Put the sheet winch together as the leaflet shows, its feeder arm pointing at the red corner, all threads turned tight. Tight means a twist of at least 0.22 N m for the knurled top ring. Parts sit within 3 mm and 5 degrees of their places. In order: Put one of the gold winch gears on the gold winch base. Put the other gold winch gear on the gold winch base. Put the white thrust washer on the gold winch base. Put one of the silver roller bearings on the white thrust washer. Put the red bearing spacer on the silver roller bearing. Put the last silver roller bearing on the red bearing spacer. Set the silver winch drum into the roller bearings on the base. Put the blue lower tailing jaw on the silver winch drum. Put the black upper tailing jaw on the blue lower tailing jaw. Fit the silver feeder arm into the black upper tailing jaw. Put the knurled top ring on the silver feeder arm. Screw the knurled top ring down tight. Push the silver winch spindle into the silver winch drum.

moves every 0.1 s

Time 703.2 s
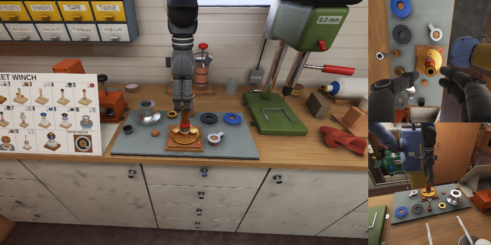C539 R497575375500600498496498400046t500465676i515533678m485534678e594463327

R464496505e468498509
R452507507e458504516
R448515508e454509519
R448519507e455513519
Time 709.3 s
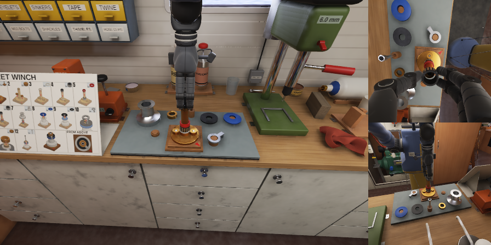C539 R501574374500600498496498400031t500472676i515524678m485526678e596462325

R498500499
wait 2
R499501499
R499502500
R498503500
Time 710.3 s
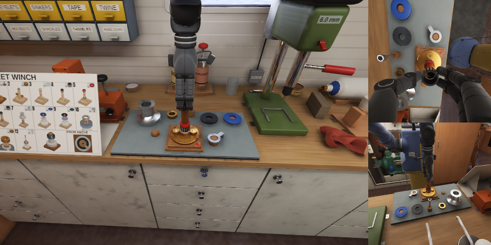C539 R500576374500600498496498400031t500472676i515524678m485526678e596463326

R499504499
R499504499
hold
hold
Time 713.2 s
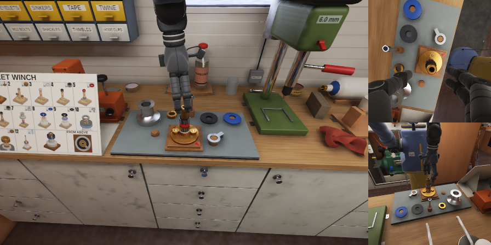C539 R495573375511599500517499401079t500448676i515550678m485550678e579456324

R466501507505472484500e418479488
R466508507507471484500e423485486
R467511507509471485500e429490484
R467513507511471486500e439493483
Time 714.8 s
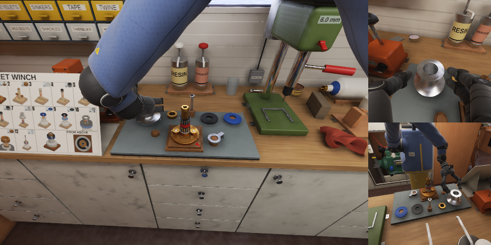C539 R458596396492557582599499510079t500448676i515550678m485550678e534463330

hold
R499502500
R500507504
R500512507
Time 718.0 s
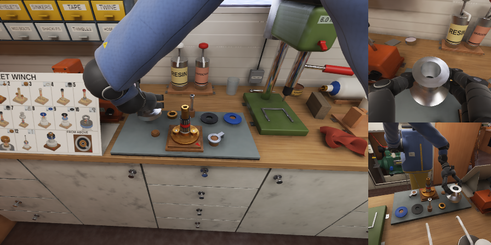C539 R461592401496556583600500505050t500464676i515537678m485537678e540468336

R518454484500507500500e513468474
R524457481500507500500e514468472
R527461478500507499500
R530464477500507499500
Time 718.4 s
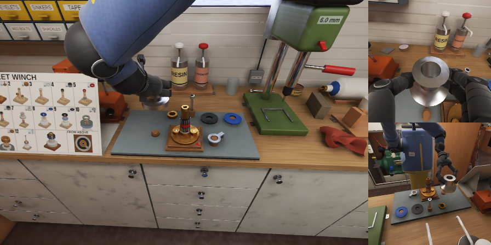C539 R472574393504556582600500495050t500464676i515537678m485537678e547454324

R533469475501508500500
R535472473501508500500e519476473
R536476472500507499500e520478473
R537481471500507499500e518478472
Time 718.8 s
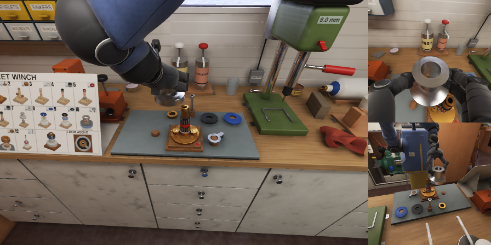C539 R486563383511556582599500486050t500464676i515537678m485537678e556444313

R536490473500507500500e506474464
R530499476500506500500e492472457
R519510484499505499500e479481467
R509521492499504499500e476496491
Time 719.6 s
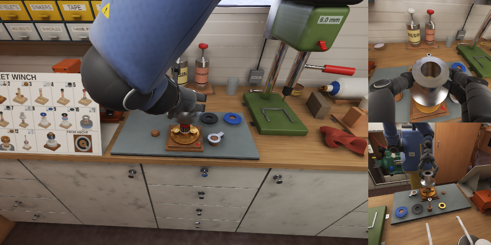C539 R500576373520556580597500476050t500464676i515537678m485537678e544438303

R499513498e492507509
R499505499e498503504
R499501499e502501501
Re502500500
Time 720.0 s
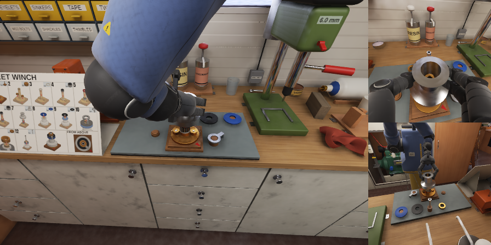C539 R500578373520556580597500476050t500464676i515537678m485537678e541440305

hold
hold
R499500498
R498501497
R498502497
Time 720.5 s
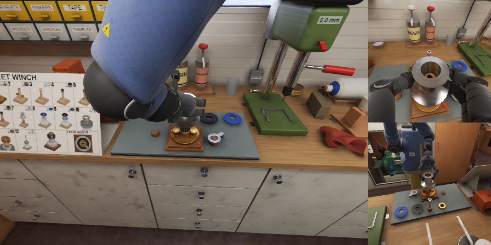C539 R500579372520556580597500476050t500464676i515537678m485537678e540440305

R498503498
R499504499
R499504499
R499504499
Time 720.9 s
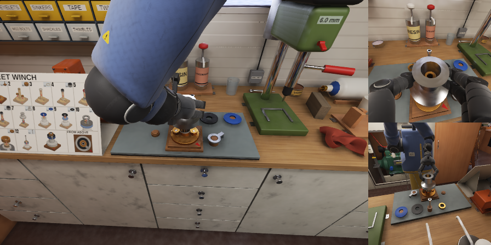C539 R500580372520556580597500476050t500464676i515537678m485537678e539441306

R499504498
R499504498
R499504499
R499503499
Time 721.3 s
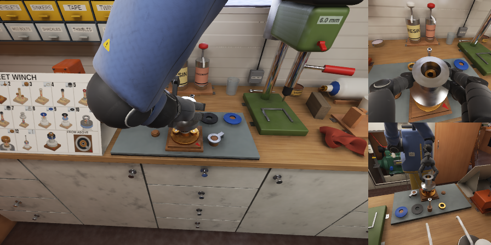C539 R500582372520556580597500476050t500464676i515537678m485537678e537442308

hold
hold
hold
R500509499
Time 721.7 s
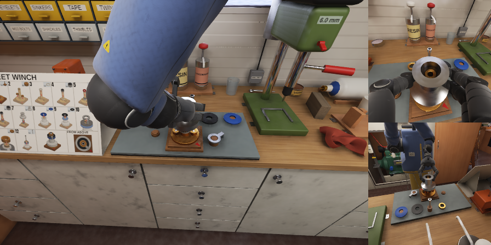C539 R500583373520556580597500476050t500464676i515537678m485537678e537442308

R500519499
R499524499
R499525499e486520521
R499522498e491520521
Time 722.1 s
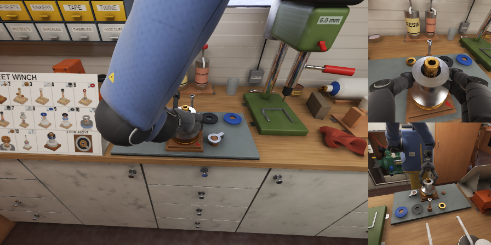C539 R500594372520556580597500476050t500464676i515537678m485537678e531449315

R499517499e492514514
R500508499e496507506
Re500501501
hold
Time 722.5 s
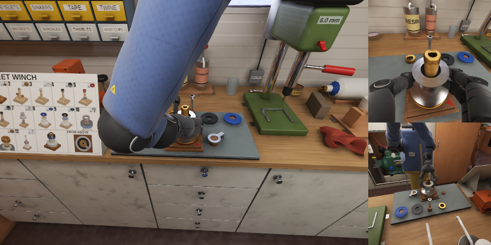C539 R500597372520556580597500476050t500464676i515537678m485537678e528453319

hold
hold
R499501498t500516495i500487497m500487497e506503505
R499501497t500506499i500496499m500495499e509506509
Rt500499500i500501500m500501500e507504507
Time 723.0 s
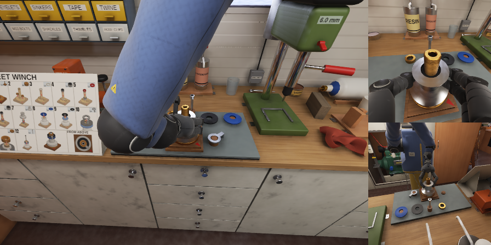C539 R500597372520556580597500476051t500463676i515537678m485537678e529454321

Rt500498500i500502500m500502500
Rt500497500i500503500m500503500
Rt500497500i500504500m500504500
Rt500487500i500512500m500511500
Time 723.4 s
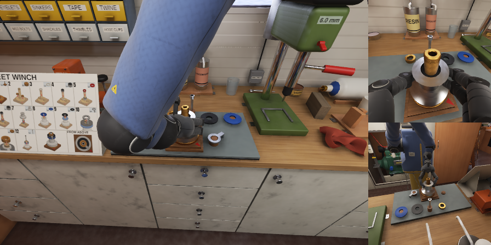C539 R500597372520556580597500476058t500460676i515540678m485540678e530455321

Rt500484500i500515500m500515500
hold
hold
R498488495e501485483
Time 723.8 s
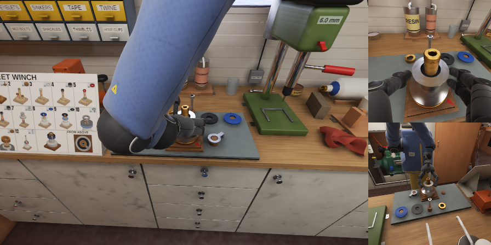C539 R500597372520556580597500476087t500445676i515554678m485554678e530455321

R497475492499500500500t500499500e512474473
R497467495495501501500e541474479
R500465504491502502500e564479487
R510472516488503503500e576488495
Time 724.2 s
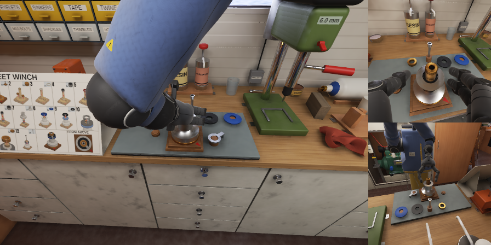C539 R499586371520560577597500475088t500444676i515555678m485555678e544444312

R520481524487504504500e579498502
R529491529485504504500e579508507
R536499532484504505500e578516510
R541508532483505506500e573523512
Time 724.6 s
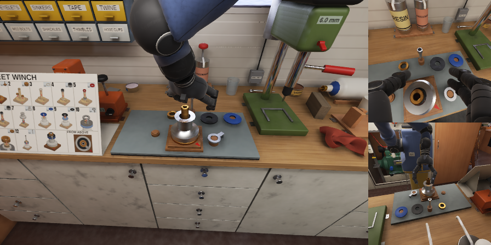C539 R509579381521576562595499470088t500444676i515555678m485555678e577447314

R542513531483505506500
R541517530484505506500
R541519528484505506500
R541522526484505506500e540530512
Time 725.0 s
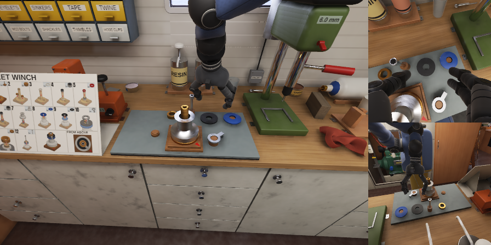C539 R530587396516592535592499462088t500444676i515555678m485555678e601459320

R541524524484505507500e534530512
R540527520484505507500e530531512
R539530516485504507500e526532513
R533529509487504506500e525533513
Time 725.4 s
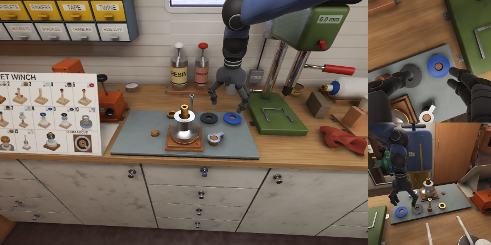C539 R548599405507599510590498456088t500444676i515555678m485555678e615473325

R524524500490504505500e523530511
R512516496494502503500
R503506497
hold
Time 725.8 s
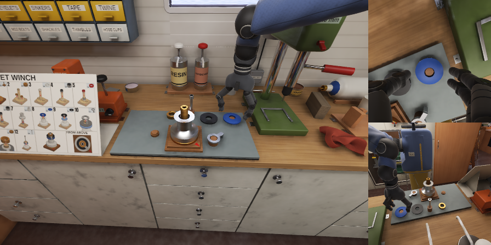C539 R555607405502600499588498453088t500444676i515555678m485555678e621481328

R498500499
hold
hold
hold
R499500500
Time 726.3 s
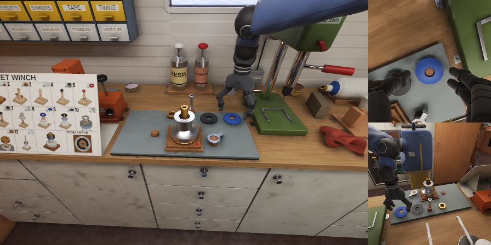C539 R555607405502600499588498453088t500444676i515555678m485555678e621481328

hold
hold
R499501499
R498509498
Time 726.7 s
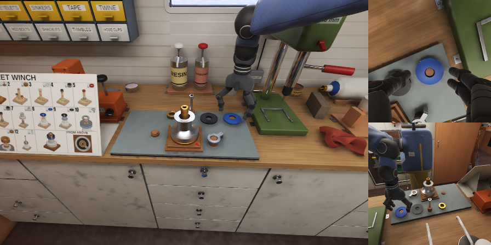C539 R555607405502600499588498453088t500444676i515555678m485555678e621481328

R497517498t500504500i500496500m500496500
R498519498t500505500i500495500m500495500
R498516498t500505500i500495500m500495500
R498509499t500505500i500495500m500495500
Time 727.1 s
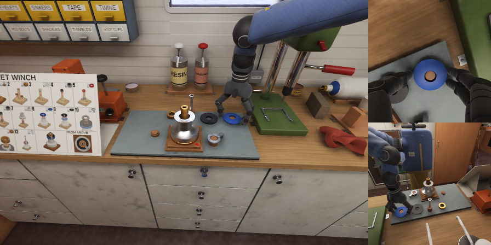C539 R554615404502600499588498453079t500449676i515550678m485551678e622485331

Rt500505500i500495500m500495500
Rt500505500i500495500m500495500
Rt500503500i500498500m500498500
Rt500509499i500494499m500494499
Rt500514498i500490499m500490499
Rt500516498i500489499m500488499
Rt500517498i500488499m500487499
R499498499
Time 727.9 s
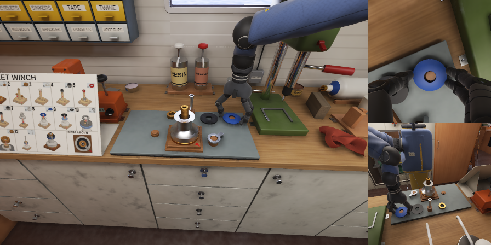C539 R554615404502600499588498453074t500451676i515547678m485548678e622486331

R499488498i500488499
R496475497i500487499
R488463493e492479490
R479458488e487475489
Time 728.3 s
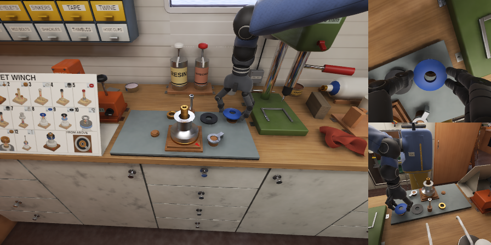C539 R553607403502600499588498453073t500452676i515547678m485548678e621480327

R471460484500499500500e484477491
R465464481
R462468479499499500500
R460471479
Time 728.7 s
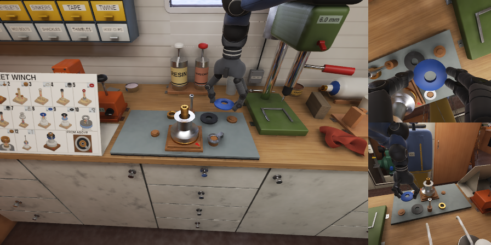C539 R538588395502600500589498454073t500452676i515547678m485548678e614470323

R458474478
R457476476
R456479475499499500500e475485498
R456482476e474486499
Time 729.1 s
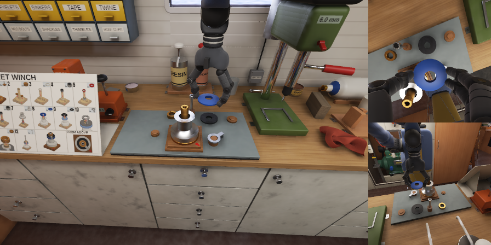C539 R519577385502600499589498454073t500452676i515547678m485548678e604463322

R456486476500499500500
R458492476
R468502482
R479510489
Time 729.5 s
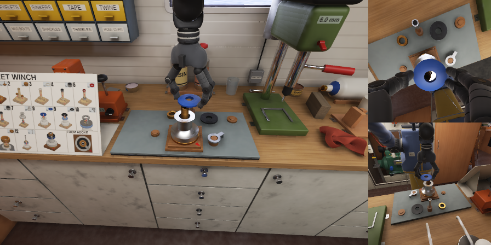C539 R503573376503600500589497455073t500452676i515547678m485548678e595460324

R489509494
R496505497
hold
hold
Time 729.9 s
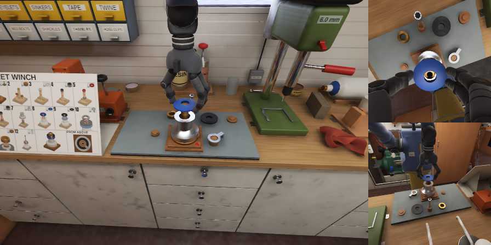C539 R500576374502600499589498455073t500452676i515547678m485548678e593461325

hold
hold
R498502499
R498503499
R499504499
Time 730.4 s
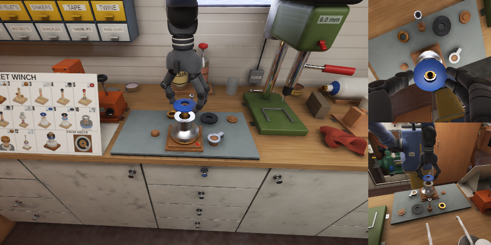C539 R500576374502600499589498455073t500452676i515547678m485548678e593462326

R499505499
R499506499
hold
R499502499
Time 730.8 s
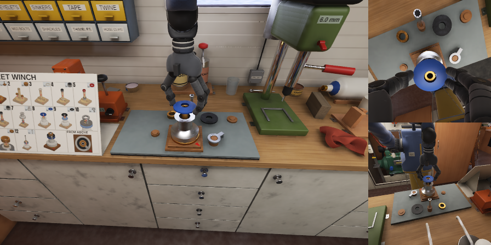C539 R500578374502600499589498455073t500452676i515547678m485548678e594463327

hold
hold
hold
R498502500
R498504499
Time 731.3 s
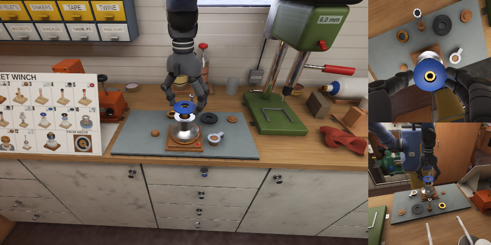C539 R500579374502600499589498455073t500452676i515547678m485548678e594463327

R499505499
R499505499
R498505499
R498505499
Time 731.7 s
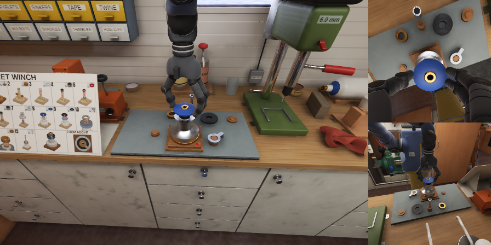C539 R500581374502600499589498455073t500452676i515547678m485548678e594464328

R499505499
R499505499
R499506499
R499506499
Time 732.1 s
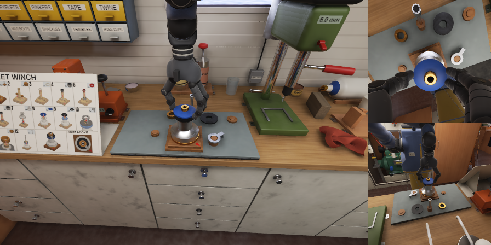C539 R500583374502600499589498455073t500452676i515547678m485548678e594465329

R499505499e499500501
R499505499
R499505499
R499506499
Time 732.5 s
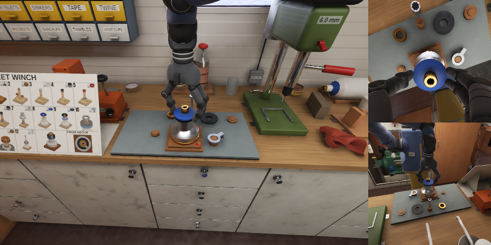C539 R500585374502600499589498455073t500452676i515547678m485548678e593466330

R499506499
R499505499
R499504499
hold
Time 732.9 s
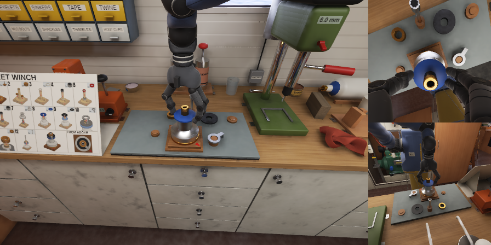C539 R500588374502600499589498455073t500452676i515547678m485548678e593467331

hold
R498500499t500512499i500490499m500490499
R498499499t500504500i500497500m500497500
Rt500499500i500501500m500501500
Rt500498500i500502500m500502500
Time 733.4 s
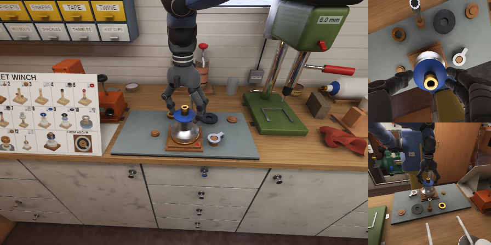C539 R500587374502600499589498455075t500451677i515548678m485549678e593467331

Rt500497500i500503500m500503500
Rt500496500i500504500m500504500
R499498499t500494500i500506500m500505500
R499488499t500496500
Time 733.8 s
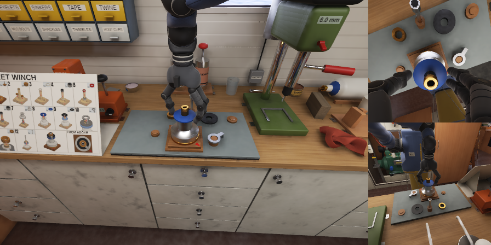C539 R500587374502600499589498455084t500446677i515552678m485553678e593467330

R500478499
R503476497500501500500i500501500
R508479496500503500500
R521487502500505500500e515493487
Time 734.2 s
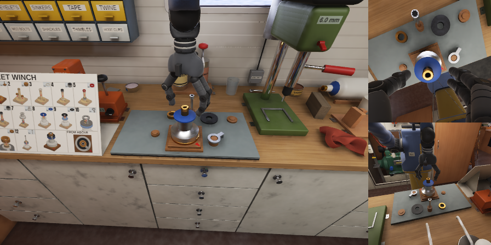C539 R502577373502600500588498453088t500444677i515555678m485555678e596462326

R534495510499506500500
R538504521499507500500
R537512529500508499500
R532521533500508499500
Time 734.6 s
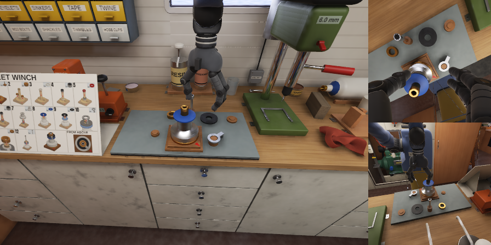C539 R518578382501600498583498444088t500444677i515555678m485555678e605465324

R527527534501508499500
R521532533501508499500e502520516
R515537531501508499500e499522519
R508541528501507500500e496526522
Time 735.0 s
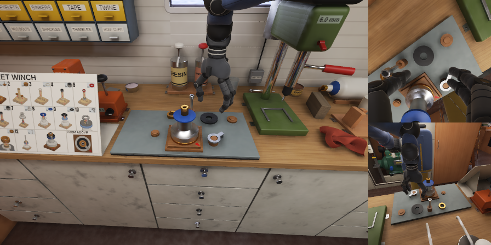C539 R528591397502600498575497434088t500444677i515555678m485555678e608474330

R501543524501507500500e494527523
R496538516501506500500
R494528509501504499500
R495515503502502499500
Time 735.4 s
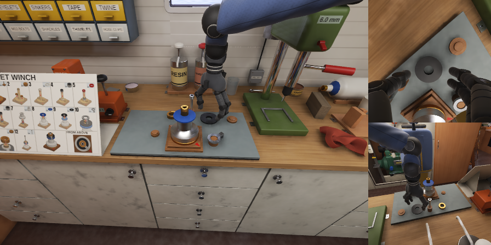C539 R528607405502600497569497428088t500444677i515555678m485555678e605484339

R497505500501501500500
hold
hold
hold
hold
